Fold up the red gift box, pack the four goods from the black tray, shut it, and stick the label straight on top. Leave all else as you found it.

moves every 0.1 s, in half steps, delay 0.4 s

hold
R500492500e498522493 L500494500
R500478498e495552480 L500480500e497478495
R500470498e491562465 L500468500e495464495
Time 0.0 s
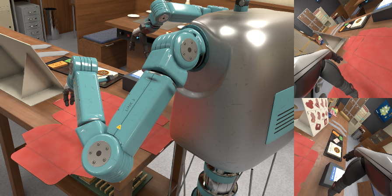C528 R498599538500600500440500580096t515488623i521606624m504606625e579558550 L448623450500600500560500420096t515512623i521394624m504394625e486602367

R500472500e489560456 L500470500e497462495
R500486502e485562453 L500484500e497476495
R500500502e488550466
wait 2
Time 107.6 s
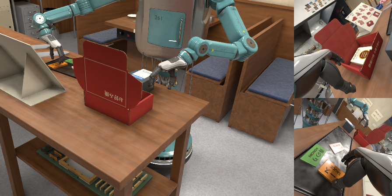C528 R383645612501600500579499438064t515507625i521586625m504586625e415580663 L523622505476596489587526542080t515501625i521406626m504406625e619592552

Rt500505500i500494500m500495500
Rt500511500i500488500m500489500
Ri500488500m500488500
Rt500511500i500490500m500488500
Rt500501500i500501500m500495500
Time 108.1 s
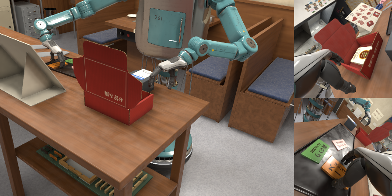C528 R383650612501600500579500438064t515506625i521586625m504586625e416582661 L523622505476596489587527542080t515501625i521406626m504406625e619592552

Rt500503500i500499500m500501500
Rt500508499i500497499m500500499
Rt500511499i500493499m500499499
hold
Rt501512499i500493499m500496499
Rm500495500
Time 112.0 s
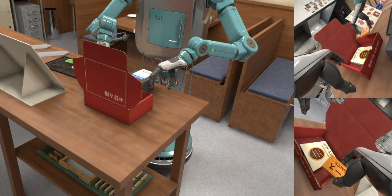C528 R463624528501600500469501405047t515512624i521575625m504575626e446599613 L523622505476596489587526542080t515501625i521406626m504406625e619592552

R534578465498514500500
R511596488
R500580500
R498548501
R498522501
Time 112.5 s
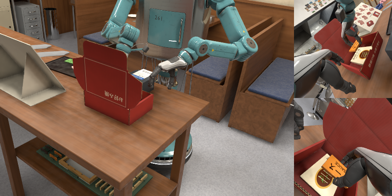C528 R480630510501600500446500416047t515512624i521575625m504575626e466596598 L523622504476596489587526542080t515501625i521406626m504406625e619592552

R498508501500500500500
R498502501
Rt500512499i499493499m501495498
hold
Rt500506500i500497500m500498500
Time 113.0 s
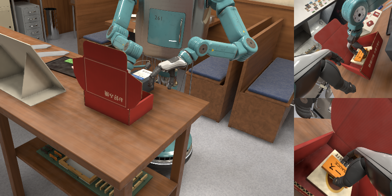C528 R481644509501600500445500417047t515512624i521575625m504575626e469599599 L523622505476596489587527542080t515501625i521406626m504406625e619592552

Rt500501500i501500500m499500501
Rt500499500i500501500m499501501
Rt500498500i500502500m500502500
Rt500498500i500502500m500502500
Rt500497500i500503500m500503500
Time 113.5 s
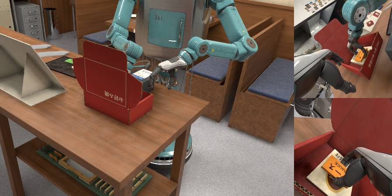C528 R480645509501600500445500417048t515512625i521575625m504575626e468599599 L523622505476596489587527542080t515501625i521406626m504406625e619592552

Rt500495500i500508500m500509499
Rt500498500
Rt500501500
Rt500502500i500502500
hold
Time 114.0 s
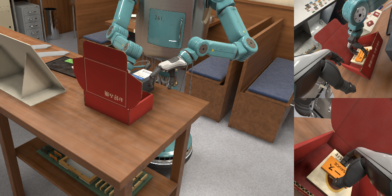C528 R480645509501600500445500417053t515509625i521578625m504578626e468599599 L523622505476596489587527542080t515501625i521406626m504406625e619592552

hold
Rm500499500
hold
R500486500
R500462500
R500442500e486484490
R500436500
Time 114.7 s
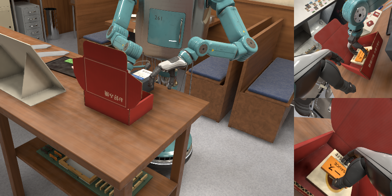C528 R480645509501600500445500417062t515508625i521585625m504585625e468599599 L523622505476596489587527542080t515501625i521406626m504406625e619592552

R493438511500488500500t500494500i500506500m500506500
R481440526500464500500t500489500i500512500m500512500
R467456549500454500500t500486500i500514500m500514500
R451478572500460500500
R443496586502468500500
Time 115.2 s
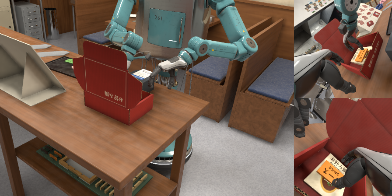C528 R480633510501600500446500416062t515508625i521585625m504585625e466596598 L523622505476596489587527542080t515501625i521406626m504406625e619592552

R440502590502470500500
R441504592500470498500e418502593
R439504592500472498500
R439502592502472500500
R439502592502472500500
